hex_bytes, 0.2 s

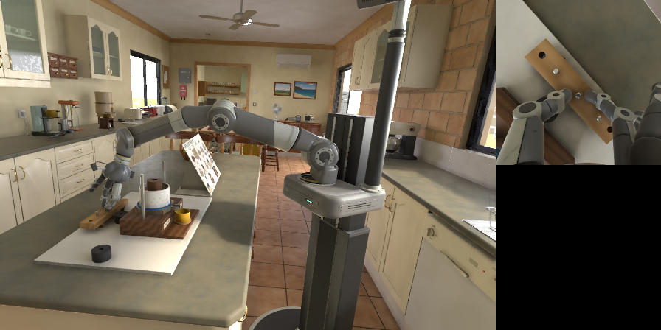R -541 452 1049, -29 94 -19, -66 -5 75, 23, tips 0 -24 175, 30 125 157, 0 22 178, -30 118 163. Base. Camera 1426, 1 24 97, 100 -5 0

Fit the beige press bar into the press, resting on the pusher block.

800800800800800800E0080082E8098008008008007CB8038008187F0800800800
